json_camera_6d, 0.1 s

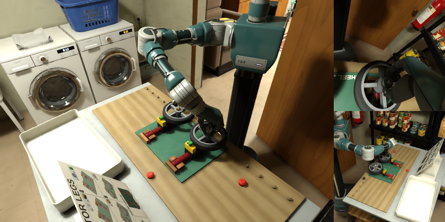R 165 72 839, 4 77 64, 99 -10 6, 19, tips 14 30 124, 24 65 125, 6 64 125, -10 40 61, -21 40 55. Base. Camera 703, -5 -77 -64
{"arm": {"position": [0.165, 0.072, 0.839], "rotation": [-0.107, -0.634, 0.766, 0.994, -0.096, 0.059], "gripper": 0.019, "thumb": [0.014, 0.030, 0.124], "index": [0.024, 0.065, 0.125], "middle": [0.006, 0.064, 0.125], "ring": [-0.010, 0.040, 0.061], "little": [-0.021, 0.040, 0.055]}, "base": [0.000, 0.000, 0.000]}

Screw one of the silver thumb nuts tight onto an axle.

{"arm": {"position": [0.165, 0.072, 0.838], "rotation": [0.356, -0.606, 0.711, 0.933, 0.195, -0.301], "gripper": 0.004, "thumb": [0.017, 0.046, 0.118], "index": [0.022, 0.055, 0.122], "middle": [0.005, 0.055, 0.122], "ring": [-0.010, 0.040, 0.058], "little": [-0.021, 0.040, 0.053]}, "base": [0.000, 0.000, 0.000]}
